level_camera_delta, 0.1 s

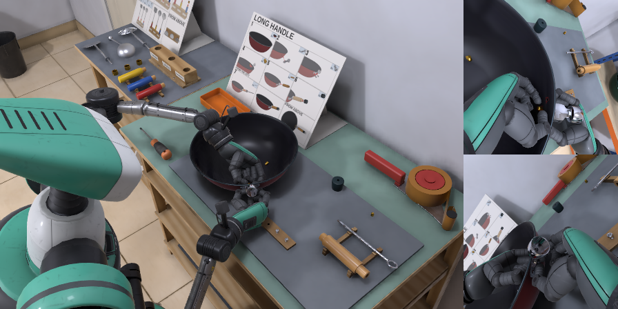R -21 878 807, -8 13 99, 99 12 6, 0, tips 17 35 106, 19 54 108, 6 44 65, -10 42 58, -21 41 52. L -23 874 806, 7 38 -92, -81 -52 -28, 5, tips 18 -32 107, 18 -62 107, 7 -44 71, -10 -41 61, -21 -38 56. Base. Camera 952, -5 68 73, 100 8 0

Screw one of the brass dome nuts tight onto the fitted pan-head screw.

R499500502500500500500t501504498i501496499r500500500l500500500 L499501499495483543501t500500500i500498501m500500502r500500502l500499501 B500500500
